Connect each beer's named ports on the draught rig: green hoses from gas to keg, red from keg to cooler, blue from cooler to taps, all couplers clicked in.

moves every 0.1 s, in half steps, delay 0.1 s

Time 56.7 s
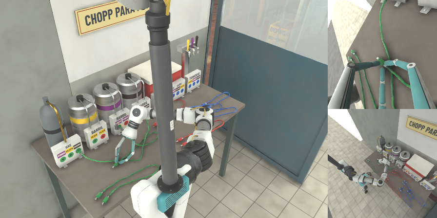C538 R436789506462575446544566561019t500484699i514508698m487508699e551729530

hold
R496508499500500500500i504504502
Ri506506503
Rt500505500i500502502m505499500
R499508496i500501502
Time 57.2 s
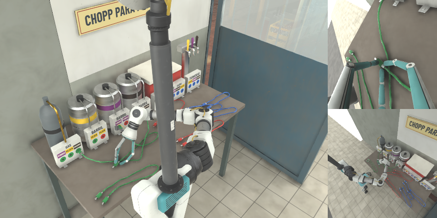C538 R435790507461575447543566561019t500482699i511505697m484507699e551730530

Rt500501500i499501502m505499500
Rt500499499i503503502m504498500
Rt500504499i500502501m503499499
Rt500509498i495499499m508496497
Rt500510497i493499498m509496496
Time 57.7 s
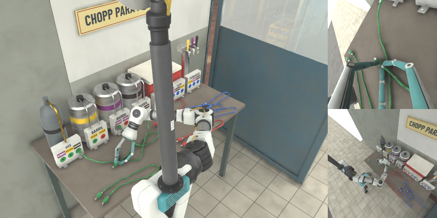C538 R435790507461575447543566561014t500483700i509503698m488506699e551730530

Ri494499499
Rt500508498
hold
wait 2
R501500494
R501494492
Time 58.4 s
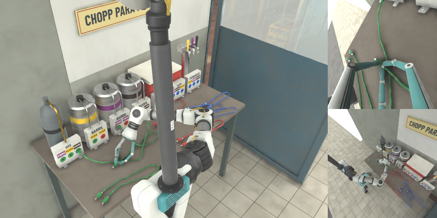C538 R435790507461575447543566561012t500485699i509503698m489505699e551730530

R501492484
R501492473m507496497
R500494467t500502499i498500499m503498498
R500494467t500494500i505504500m496502500
R500492478t500489501i510507501m491505501
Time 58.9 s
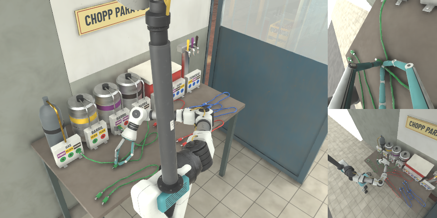C538 R435789504461575447544566561011t500488699i510504698m489506699e551730530

R502486489i510507501m490505501
R504482499502500500500m494503501
R505480503504500497500i502501500
R505478505507500495500
R505476507512500490500
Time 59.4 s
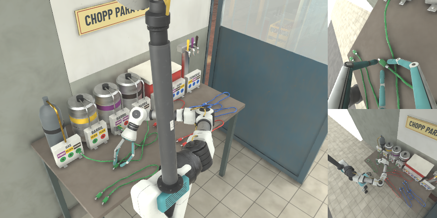C538 R436787502462576447544565562034t500477699i520512699m480511700e552729530

R506474509516500487500
R506474509520500486500
R505478507516500489500
R503482506515500491500
hold
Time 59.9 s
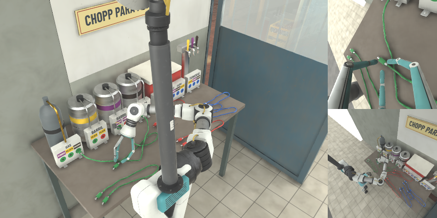C538 R437783505468583455548555568034t500477699i520512699m480511700e549724531

hold
R502498498502500498500
R502498498
hold
hold
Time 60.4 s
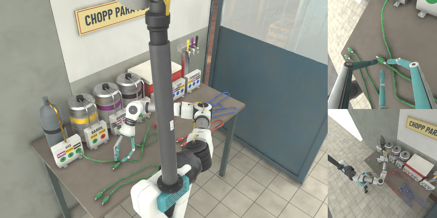C538 R438782506470586458550551570034t500477699i520512699m480511700e548723532

R492512489500498500500
R485526482500494500500
R485540482
R489544486
R497540492500498500500
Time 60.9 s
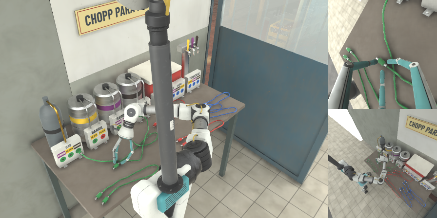C538 R436786504471586458548551571034t500477699i520512699m480511700e546725532

R499532494
hold
R499514496m500501500
Rt500505500i498501502m505499500
R499512494i498501502
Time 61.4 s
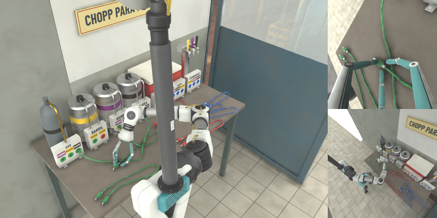C538 R436790504471586458548551571031t500477699i519509698m479509699e545727531

Rt500500499m505500500
Rt500499499i498501501m504499500
Rt500499500i498501501m504498500
Rt500499500m504499500
Rt500499500m504498500
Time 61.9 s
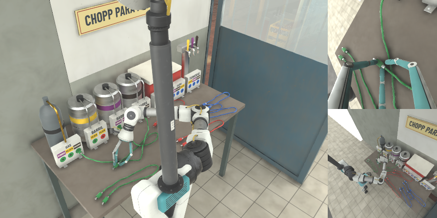C538 R435790504470586458548551571024t500477699i516507698m487507699e545727531

Ri498501502m504498500
Rm504498500
Rt500499500i497502502m500501500
Ri497502501m499501500
Ri496501501
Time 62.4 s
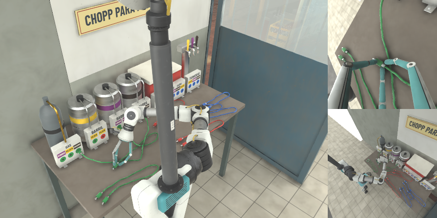C538 R435790504470586458548551572022t500476699i516505698m490506700e545727531

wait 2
Ri496502501
hold
Ri495502501
hold
Ri495501500
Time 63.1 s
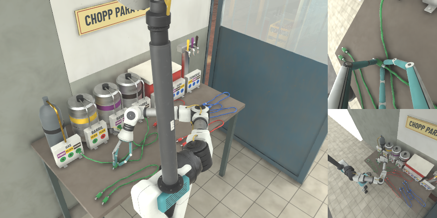C538 R435790504470586458548551571021t500475699i513503699m490506699e545727531

Ri494501500
hold
Ri498503500m501500500
Rt500505499i493501498m506497498
Rt500507498i490499497m509495497
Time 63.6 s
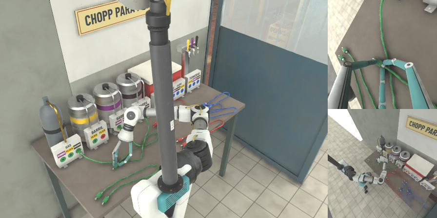C538 R435791504471586458548551571020t500475699i512502699m490506699e545727531

hold
hold
hold
hold
hold
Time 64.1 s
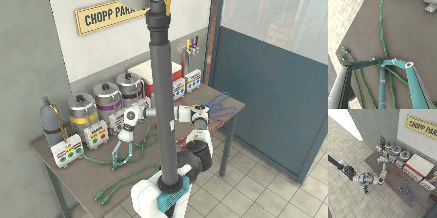C538 R435791504471586458547552571016t500478698i512502698m492505699e545727531

hold
R503500491e502494502
R502494489
R501492480
R500492474m506496498
R500492467t500501501i496501499m502499499
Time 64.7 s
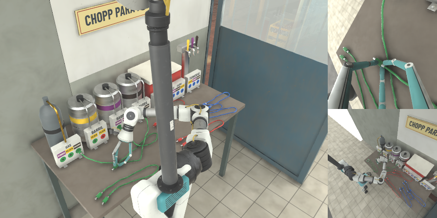C538 R435790502471586457548551571014t500480698i511502698m491504699e545726532

R501492471t500498502i504506501m495504500
R501490482t500496501i509509501m490507500
R503486493t500497501i510508501m490507501
R505480503i506504500
R508476509i502501500m498501500
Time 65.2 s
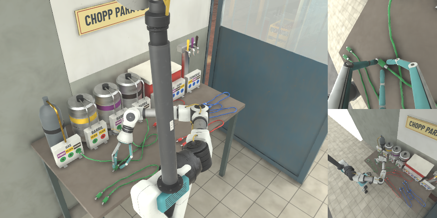C538 R436788499471586457548551571033t500477699i520511700m481511700e545726532

R508474513
R511474514
R509476517
R509478515
R506484509
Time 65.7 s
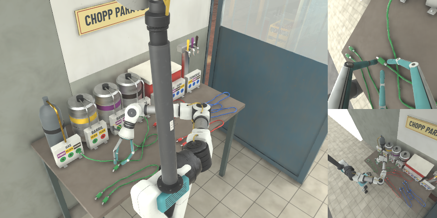C538 R437783502471586457548551571034t500477700i520512699m480511699e547724532

hold
hold
hold
R494514489
R489528482
R486540478500498500500
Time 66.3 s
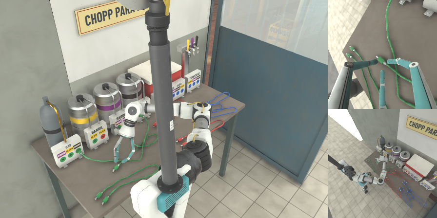C538 R438782503471586457548551571034t500477700i520512699m480511699e548723532

R489542484
R494538491
R499532496
hold
R502512498
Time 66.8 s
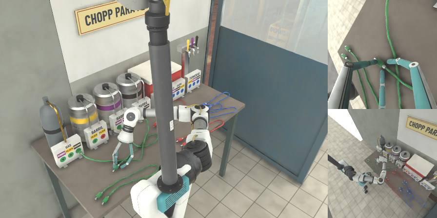C538 R436790500472586457547552572032t500477700i520510699m480510699e545726532

R499510496i498501501m502502501
R499510496i497501501m503501501
Ri496501501m504501501
Ri496501501m504501501
Ri496500501m504501501
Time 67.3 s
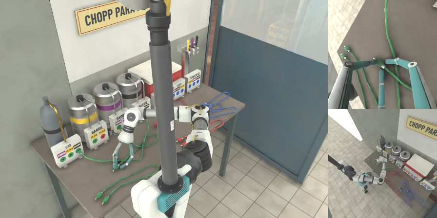C538 R436790500471586457547552572029t500476700i518507699m482507699e546727531

Ri496500501m504500501
Ri496500501m504500501
Rt500501500i495500501m505500501
Ri495499500m501502500
Ri498501500m502501500
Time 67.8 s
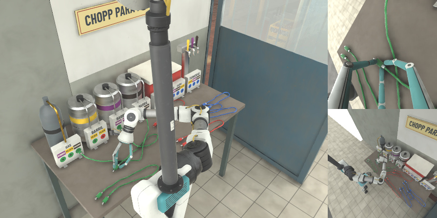C538 R436791500471585457547552571022t500476700i512505700m487505700e546727531

Rt500506499i494499498m507499498
Rt500509498i491497497m511497497
hold
Rt500508498i492496497m509496497
Rm508495497
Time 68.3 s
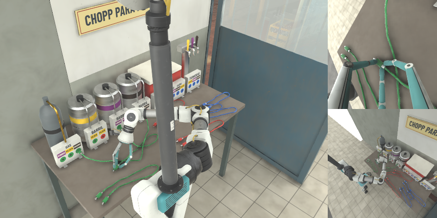C538 R436791500471585457547552571019t500476699i511505699m489505699e546727531

hold
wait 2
R499480494502504498500i493495497
R495450493502508498500m507495497
R484418489502522500500i492495497m507495497
R473402484502536500500i491496497m509496497e510456508
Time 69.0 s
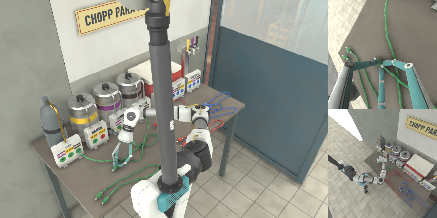C538 R435787500471586458549552570015t500480698i510503699m489504699e546726532

R462408478500552500500t500504499i490496496m509495497
R451424476500562502500t500505499i489495496m511495496
R442450471498566502500t500506498i488494495m512494495
R436472468499568504500i488495495
R431488467497570505500
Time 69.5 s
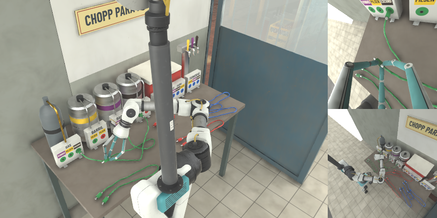C538 R426771497456586472571552547013t500481698i509503699m490503699e545718533

R429496466497570505500t500505499i487495495
R429500466499570504500
R427500466499570504500
R427500466501572504500i487496495
R427500466501572504500
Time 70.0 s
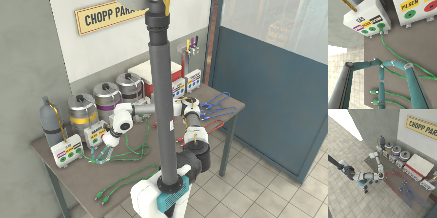C538 R411771493446584495584554508013t500482698i509503699m490503699e531716534

R425500466501572506500m512495495e367492480
R425500466501570506500e363496471
R425500466501568506500e359496461
R429498468501566506500t500504499i486496495
R432504473503558506500t500502500i488498496m510495496
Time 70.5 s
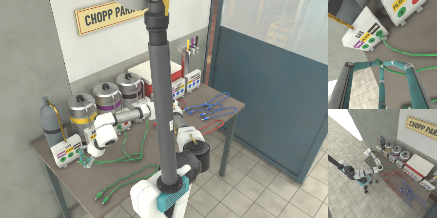C538 R395771488448582522576557468013t500482698i509503699m490504698e504715530

R436508481505550505500t500501500i490499497m508497497
R438518492508538509500
R439526500508530511500
R441534508511522514500i489499496
R441538512511516514500m508496497
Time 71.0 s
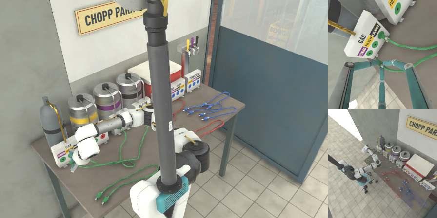C538 R383774488453579540560562449013t500481698i510503699m490504698e482717520

R449534511512510512500
R459528509510508510500i489500496
R475516506
hold
Rt500501500
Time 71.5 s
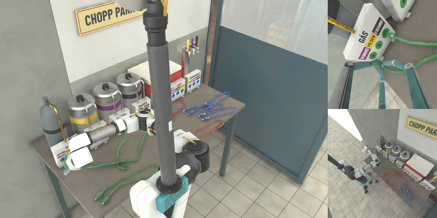C538 R373780491451572549552569450013t500481698i509503699m490504698e476721515

R500500498
hold
Ri488500497
hold
hold
R500498502i488500496m509496497
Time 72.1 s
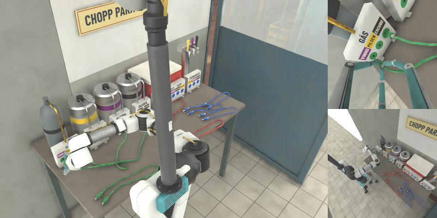C538 R373780491450572549551569450014t500481698i509504699m490504698e476721515

R499498506
R498496511
R498496511
R495498509
R493502507
